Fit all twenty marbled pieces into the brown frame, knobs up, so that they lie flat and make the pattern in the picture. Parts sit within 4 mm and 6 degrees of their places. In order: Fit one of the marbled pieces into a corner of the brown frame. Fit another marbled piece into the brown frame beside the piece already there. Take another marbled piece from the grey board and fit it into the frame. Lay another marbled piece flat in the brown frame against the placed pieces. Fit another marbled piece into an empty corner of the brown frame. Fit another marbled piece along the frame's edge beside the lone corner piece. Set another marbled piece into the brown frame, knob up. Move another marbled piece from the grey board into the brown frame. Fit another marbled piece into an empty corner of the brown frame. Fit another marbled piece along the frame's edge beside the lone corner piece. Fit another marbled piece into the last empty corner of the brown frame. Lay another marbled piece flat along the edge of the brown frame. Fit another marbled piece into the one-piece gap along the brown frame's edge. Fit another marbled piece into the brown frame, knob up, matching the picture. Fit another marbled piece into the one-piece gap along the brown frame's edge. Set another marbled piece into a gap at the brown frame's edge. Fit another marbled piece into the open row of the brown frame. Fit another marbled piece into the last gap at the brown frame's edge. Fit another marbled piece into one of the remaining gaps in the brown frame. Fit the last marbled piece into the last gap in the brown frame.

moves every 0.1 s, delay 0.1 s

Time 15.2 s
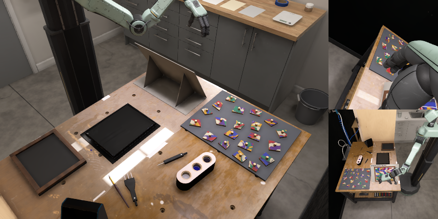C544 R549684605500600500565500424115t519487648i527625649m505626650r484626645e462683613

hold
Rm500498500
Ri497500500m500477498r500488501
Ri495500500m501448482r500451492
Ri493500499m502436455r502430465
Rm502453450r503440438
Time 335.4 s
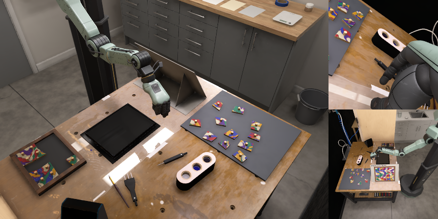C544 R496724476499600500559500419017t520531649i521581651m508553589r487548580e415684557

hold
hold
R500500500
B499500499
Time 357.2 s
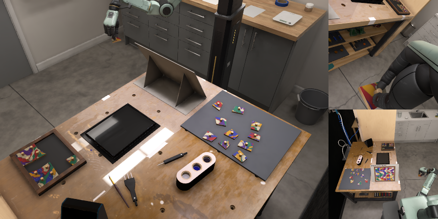C544 R416725656500600500467500405001t520539649i522567650m508553586r487549577e501695702

B502500503
B504500505
B508500508
B512500511
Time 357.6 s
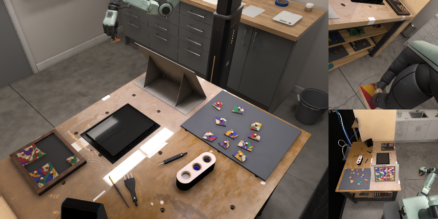C544 R416724655500600500468500405001t520539649i522567650m508553586r487549577e499695702

B515500513
B517501515
B520501518
B524501520
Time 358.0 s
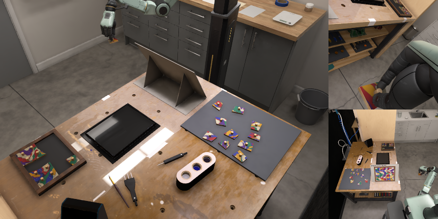C544 R412724651500600500473500404001t520539649i522567650m508553586r487549577e493695702

R500500500 B527501522
B530501524
B532501527
B535501530
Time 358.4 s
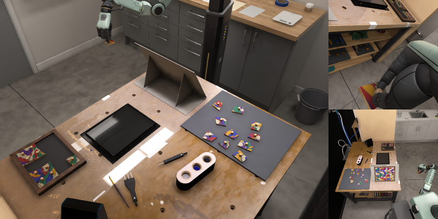C544 R406724645500600500480500402001t520539649i522567650m508553586r487549577e482695701

R500500499 B538501532
B541501535
B543502538
B545502541
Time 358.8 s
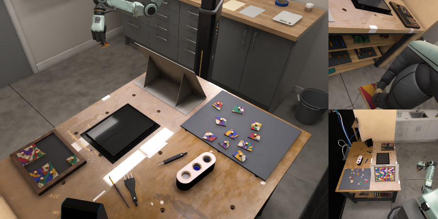C544 R398724635500600500491500400001t520539649i522567650m508553586r487549577e468695699

B547502541
B549502542
R500500500 B552502545
B554503547
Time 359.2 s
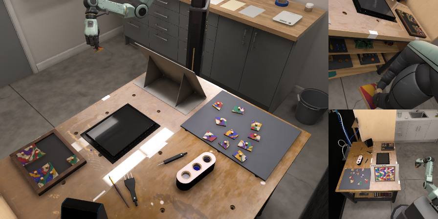C544 R391724621500600500504500400001t520539649i522567650m508553586r487549577e450695694

B555503549
B557503548
B559503550
B560503552
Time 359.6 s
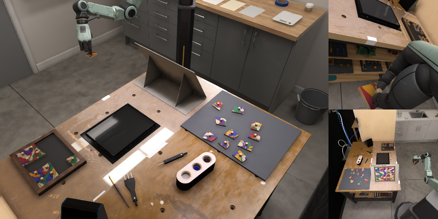C544 R384724604500600500520500402001t520539649i522567650m508553586r487549577e431695686

B561503553
B562504555
B563504556
R501500499 B564504555
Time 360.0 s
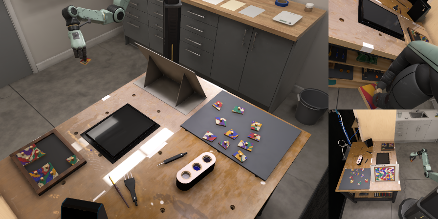C544 R380724585500600500537500407001t520539649i522567650m508553586r487549577e412695673

B565504555
B566504556
B566504556
B566504556
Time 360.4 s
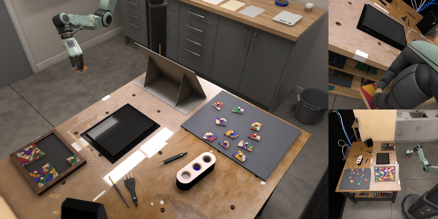C544 R379724564500600500553500415001t520539649i522567650m508553586r487549577e395695656

B566504556
B566504556
B566504555
B566503555
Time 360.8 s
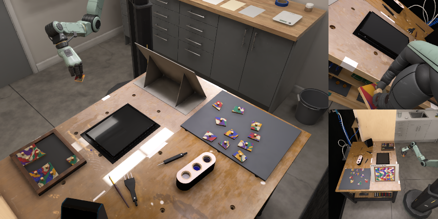C544 R383724543500600500568500426001t520539649i522567650m508553586r487549577e380695636

B565503554
B564503555
B563503554
B563503554
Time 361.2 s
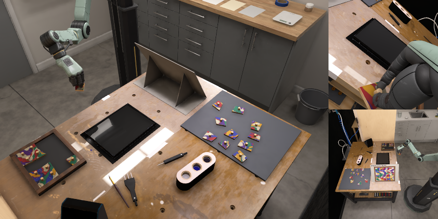C544 R389724523500600500580500439001t520539649i522567650m508553586r487549577e370695615

B562503553
B560503552
B559503551
B558503549
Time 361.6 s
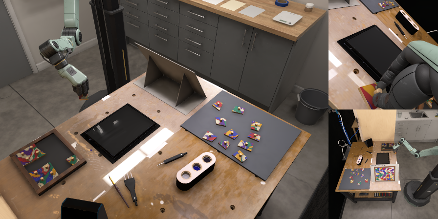C544 R398724506500600500589500454001t520539649i522567650m508553586r487549577e364695593

B556503548
B554503546
R500500500 B552502544
B551502542
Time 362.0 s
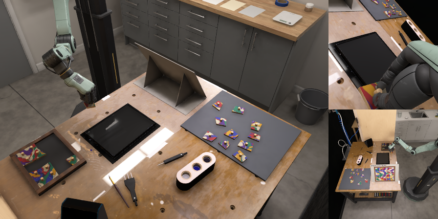C544 R410724491500600500595500468001t520539649i522567650m508553586r487549577e362695573

R500500500500500499500 B548502541
B546502539
B544502537
B542502535
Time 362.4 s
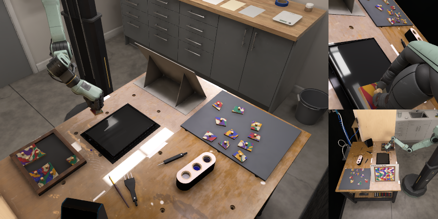C544 R421724481501600500598499481001t520539649i522567650m508553586r487549577e363695556

B539501531
B536501528
B533501528
R500499501 B531501526
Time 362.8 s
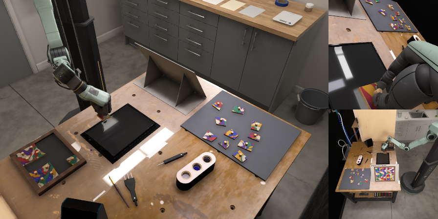C544 R430724473501600500600499492001t520539649i522567650m508553586r487549577e365695543

B528501522
B525501520
B522500517
R499499500 B519500514
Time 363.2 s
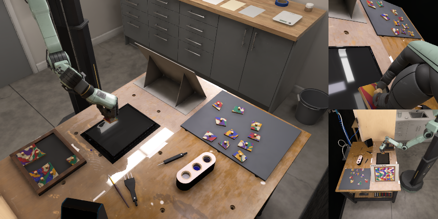C544 R438724469500600500600500499001t520539649i522567650m508553586r487549577e367695533

B516500513
B513500512
R500500501 B510500510
B507500508
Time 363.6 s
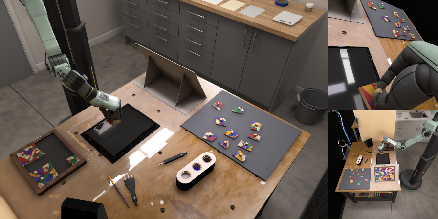C544 R441724466500600500600500503001t520539649i522567650m508553586r487549577e368695528

hold
hold
hold
hold
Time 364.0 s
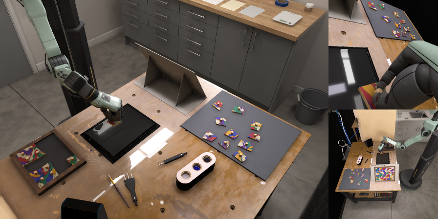C544 R442724466500600500600500504001t520539649i522567650m508553586r487549577e368695528

hold
hold
hold
hold
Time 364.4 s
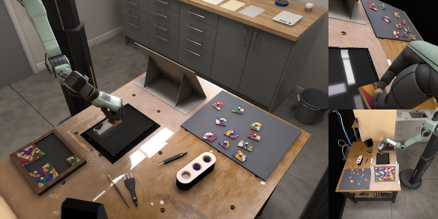C544 R442724466501600500600499504001t520539649i522567650m508553586r487549577e368695528

R490501493
R479503484500501500500
R466505475500502500500
R457506470500502500500
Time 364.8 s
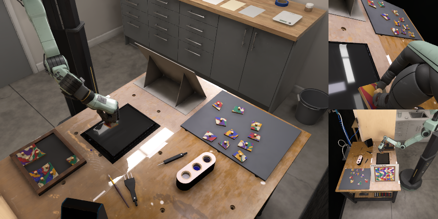C544 R433726459500600500600500502001t520539649i522567650m508553586r487549577e364695525

R452507470500502500500
R451508471
R451510474500502501500
R451512475
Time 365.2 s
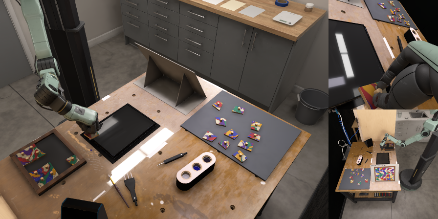C544 R412729446500600500600500500001t520539649i522567650m508553586r487549577e354694520

R450515478500502500500
R451517481500502500500
R459521486500502501500
R471523490
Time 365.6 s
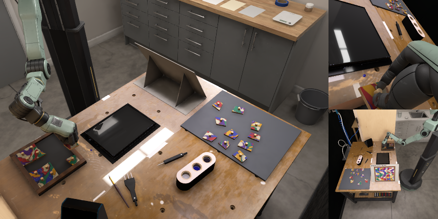C544 R391737438501600500600499497001t520539649i522567650m508553586r487549577e344694517

R485523495
R496520498
R500512500
hold
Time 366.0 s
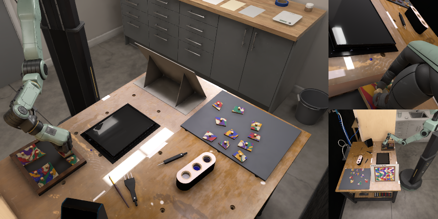C544 R387746436500600501600500496001t520539649i522567650m508553586r487549577e342694517

hold
R500500500
hold
R500500500500500499500
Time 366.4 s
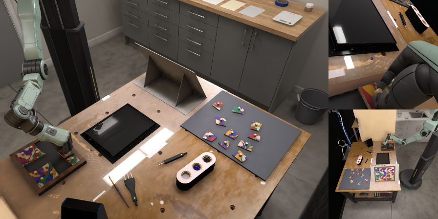C544 R387746436500600500600500496001t520539649i522567650m508553586r487549577e342694517

R500501499500500498500
R499505499
R500508500500499499500
R502507500
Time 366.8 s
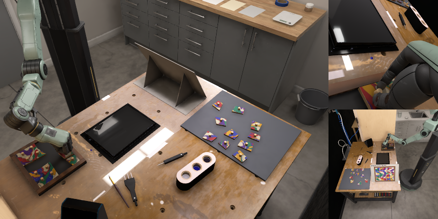C544 R387748436502600500600498497001t520539649i522567650m508553586r487549577e342694517

R504504500500500500500
R503502500
R501501500
hold
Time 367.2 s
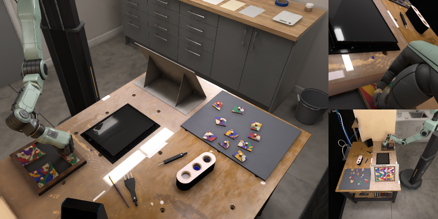C544 R388749436502600500600498497002t520539649i522567650m508553586r487549577e342694516

hold
R501501500t500501500i500499500
Rt499500500i500501500
R500501500t500499500
hold
Rt501499500i500502500
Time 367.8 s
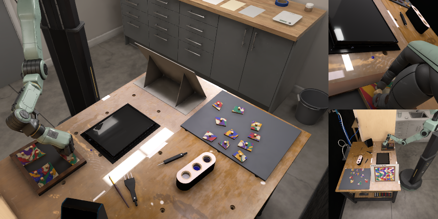C544 R388750436502600500600498497004t519538649i522568650m508553586r487549577e342694516

Rt500498500
Rt500494500i499506500
R500499500t500490500i498511500m500500502r500500501
R500490500t500488500i498512500r500499502
R501480501t500494500m500500502
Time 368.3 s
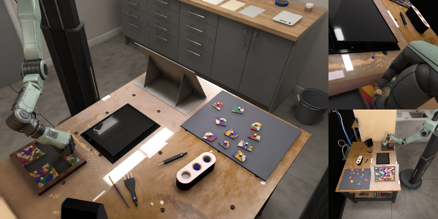C544 R388748436502600500600498497018t519529649i520578650m508553588r487549578e342694516

R507471503500501500500t500500499m500500502r500499502
R516467507t500504500i500501500
R532470514500502500500t500504500
R547476520500504500500
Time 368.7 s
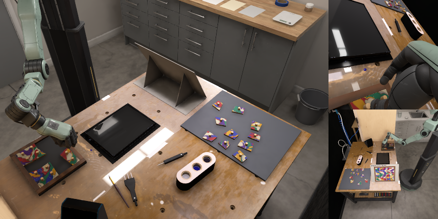C544 R396734439502600500600498495019t519529649i520581650m508553590r487548579e346695518

R553482525500505501500
R554484529500505500500
R552487532501505500500
R551488533501504500500
